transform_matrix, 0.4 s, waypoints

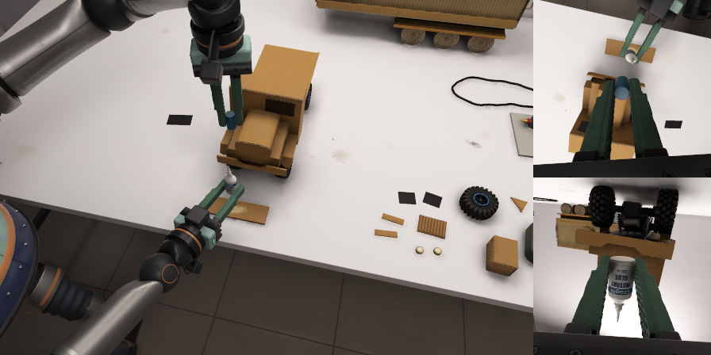R 446 341 104, 25 96 -14, -97 25 1, 26. L 466 335 314, 1 -1 -100, -96 -29 -1, 15. Camera 648 -109 779, -16 58 -80, 97 24 -2
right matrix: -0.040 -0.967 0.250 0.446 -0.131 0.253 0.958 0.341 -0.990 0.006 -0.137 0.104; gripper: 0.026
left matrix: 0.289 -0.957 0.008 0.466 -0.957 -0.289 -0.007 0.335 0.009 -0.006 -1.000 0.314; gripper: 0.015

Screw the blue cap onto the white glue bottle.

right matrix: -0.041 -0.967 0.252 0.446 -0.132 0.255 0.958 0.341 -0.990 0.007 -0.138 0.104; gripper: 0.020
left matrix: 0.411 -0.912 0.001 0.480 -0.912 -0.411 -0.010 0.343 0.010 0.003 -1.000 0.236; gripper: 0.000
